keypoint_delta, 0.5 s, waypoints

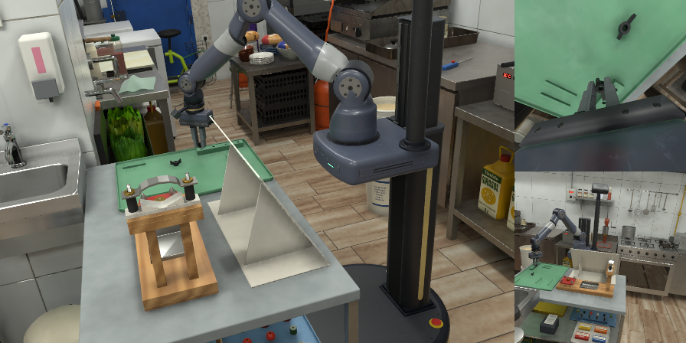R -254 635 1572, 0 100 0, -92 0 39, 17. Base. Camera 1556, -4 43 90, 100 8 0

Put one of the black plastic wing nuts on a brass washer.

R503498497494500500502500496 B495600492
